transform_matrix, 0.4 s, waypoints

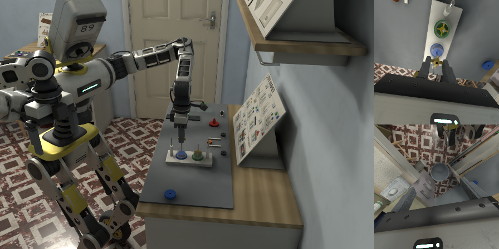R 278 -292 1080, 0 0 -100, 0 100 0, 110. L 404 169 878, 0 0 -100, 41 -91 0, 29. Base. Camera 922 -746 1539, -41 76 -50, 87 49 2
right matrix: -1.000 0.002 0.001 0.278 0.002 1.000 -0.001 -0.292 -0.001 -0.001 -1.000 1.080; gripper: 0.110
left matrix: 0.913 0.409 0.002 0.404 0.409 -0.913 0.004 0.169 0.003 -0.003 -1.000 0.878; gripper: 0.029
base: 0.000 0.000 0.000

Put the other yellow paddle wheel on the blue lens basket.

right matrix: -1.000 0.002 0.000 0.278 0.002 1.000 0.000 -0.292 0.000 0.000 -1.000 1.080
left matrix: 0.912 0.409 0.004 0.404 0.409 -0.912 0.002 0.169 0.005 0.000 -1.000 0.876; gripper: 0.021
